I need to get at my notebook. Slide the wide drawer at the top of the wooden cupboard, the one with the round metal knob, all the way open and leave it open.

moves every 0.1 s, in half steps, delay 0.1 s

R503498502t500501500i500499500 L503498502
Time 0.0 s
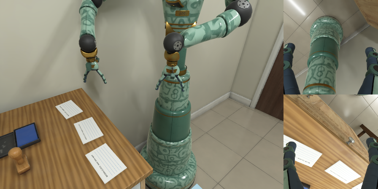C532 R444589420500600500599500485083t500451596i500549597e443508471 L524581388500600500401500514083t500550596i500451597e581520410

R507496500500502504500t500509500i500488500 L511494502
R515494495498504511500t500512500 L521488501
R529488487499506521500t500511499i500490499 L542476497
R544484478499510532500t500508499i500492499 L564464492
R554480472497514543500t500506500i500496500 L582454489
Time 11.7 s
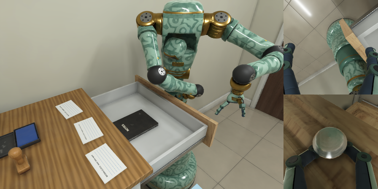C532 R535638445422560520541572445006t500490595i500507595e514583424 L584606380500600500401500514083t500550596i500451597e634561418

R513498510t500504498i500490495
R511498509t500503499i500491496
R506498509
Rt500505498
hold
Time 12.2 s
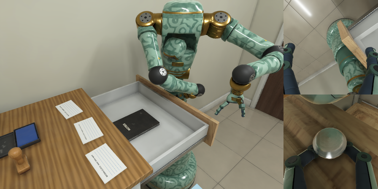C532 R536638446422560520541572444008t500489595i500508596e516584425 L584606380500600500401500514083t500550596i500451597e634561418

hold
R502500504t500502499i500495498
Rt500501500i500499500
Rt500498500i500502500
Rt500497500i500504500
R502498504t500490500i500513500
R502498504t500476500i500528500
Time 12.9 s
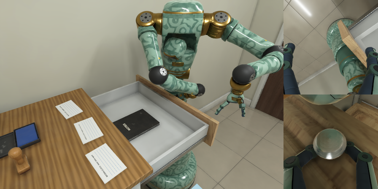C532 R537638446422560520541572444016t500484596i500511596e516584425 L584606380500600500401500514083t500550596i500451597e634561418

Rt500468498i500537497
R499500502t500480499i500526498
R501500503t500494500i500510499
R502498504t500503501i500499501
R508492502501500498500i500496501
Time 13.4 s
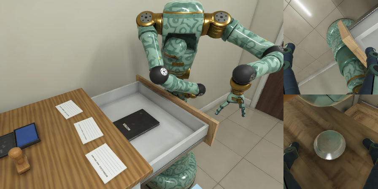C532 R538638447422560520541572444077t500456596i500544596e517584425 L584606380500600500401500514083t500550596i500451597e634561418

R515486498501502498500i500497501
R531472491501506494500t500501500
R544458485502508492500e521476485
R552448480505512489500e527460474
R554446477504514486500e524458475
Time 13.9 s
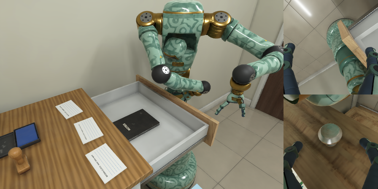C532 R546631444426563525542571444070t500459596i500541597e521579422 L584606380500600500401500514083t500550596i500451597e634561418

R540456480503512488500e516468482
R524470487502508492500e510476487
R510486495e507484492
hold
hold
